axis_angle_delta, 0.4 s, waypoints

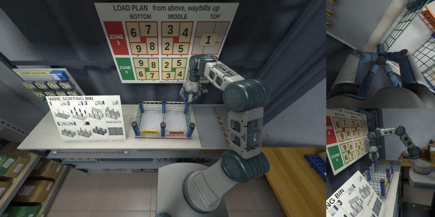R 559 1 1026, 0 0 -100, 15 99 0, 28, tips 0 -24 158, 24 0 158, 0 23 158, -23 0 157. Base. Camera 18 165 1552, 65 2 -76, 2 -100 0

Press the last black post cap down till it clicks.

position: 0.0 0.0 0.0; rotation: -0.31 -0.18 -0.93 0.7; gripper: 1.6; thumb: 0.0 0.4 -0.1; index: -0.5 0.0 -0.2; middle: 0.0 -0.5 -0.2; ring: 0.4 0.0 -0.1
base: 0.0 0.0 0.0
